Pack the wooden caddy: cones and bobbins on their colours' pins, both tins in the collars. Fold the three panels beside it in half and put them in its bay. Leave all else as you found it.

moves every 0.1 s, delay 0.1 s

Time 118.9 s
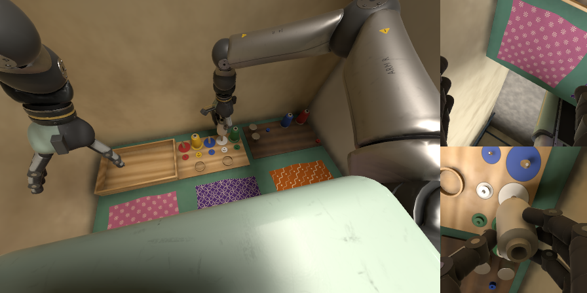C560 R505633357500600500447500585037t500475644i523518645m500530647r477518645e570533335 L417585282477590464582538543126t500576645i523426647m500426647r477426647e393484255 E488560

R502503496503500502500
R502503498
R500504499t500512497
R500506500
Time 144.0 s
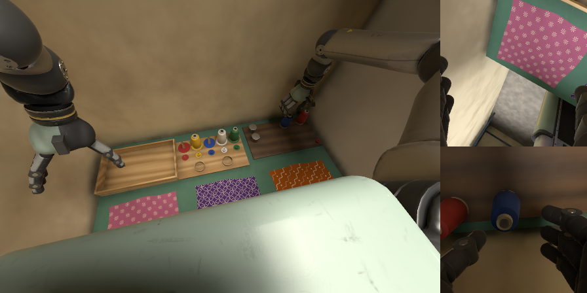C560 R594639383499600500402499479057t500462645i523537647m500536647r477537647e612538317 L417585282477590464582538543126t500576645i523426647m500426647r477426647e393484256 E488560

R507503502
hold
hold
hold
hold
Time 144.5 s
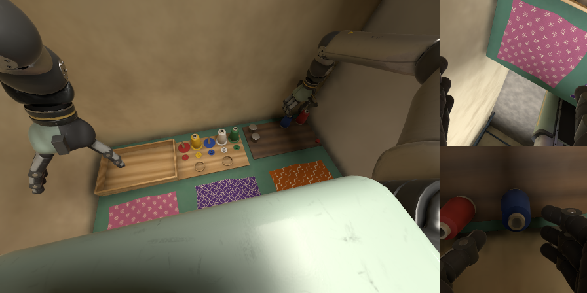C560 R596640384500600500402500479057t500462645i523537647m500536647r477537647e612539317 L417585282477590464582538543126t500576645i523426647m500426647r477426647e393484256 E488560

R499502499
R499504499
R499507499500500499500
R499510499
R500513499
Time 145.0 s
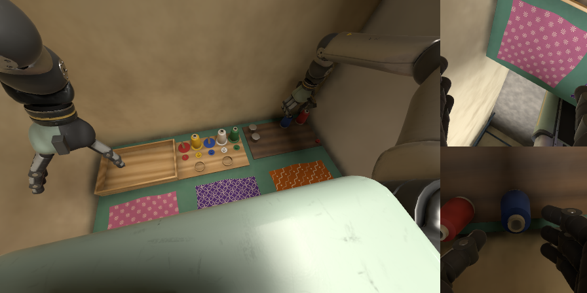C560 R596642384500600500402500479057t500462645i523537647m500536647r477537647e612540318 L417585282477590464582538543126t500576645i523426647m500426647r477426647e393484256 E488560

R500515499e501512501
R500517499e501517501
R500517499e500513502
R500515499e498507503
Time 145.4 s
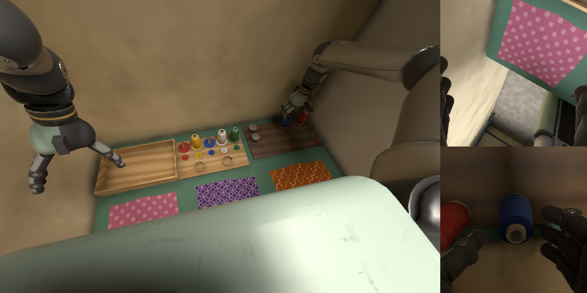C560 R596648384501600500402501479057t500462645i523537647m500536647r477537647e611545319 L417585282477590464582538543126t500576645i523426647m500426647r477426647e393484256 E488560

R500511500
R500509499
R500506499
R500503499
